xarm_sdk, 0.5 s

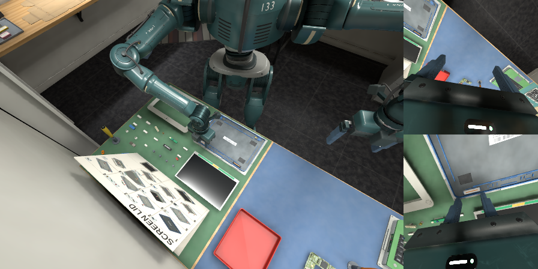R 401 -96 43, 0 0 -100, 43 90 0, 44. L 438 368 301, 0 0 -100, 0 100 0, 110. Base. Camera 755 20 802, -45 -15 -88, -23 97 -4
right.set_servo_cartesian([401.1, -95.6, 43.1, -179.8, 0.1, 154.6])
right.set_gripper_position(338)
left.set_servo_cartesian([437.6, 367.8, 300.7, -180.0, 0.0, -180.0])
left.set_gripper_position(850)
base.move(0.0, 0.0, 0.0)

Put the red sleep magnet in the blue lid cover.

right.set_servo_cartesian([475.0, -172.6, 50.2, -179.6, -0.2, 139.1])
right.set_gripper_position(177)
left.set_servo_cartesian([437.5, 367.8, 294.4, -180.0, 0.0, -180.0])
